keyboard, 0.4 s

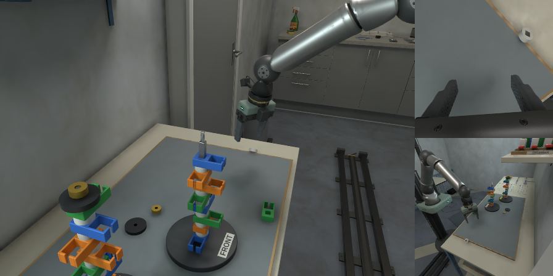R 139 432 852, -14 98 12, 85 6 52, 76. Base. Camera 566, 1 46 89, 100 -2 0

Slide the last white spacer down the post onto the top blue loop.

> d15 f18 w40 k4 e16 l1
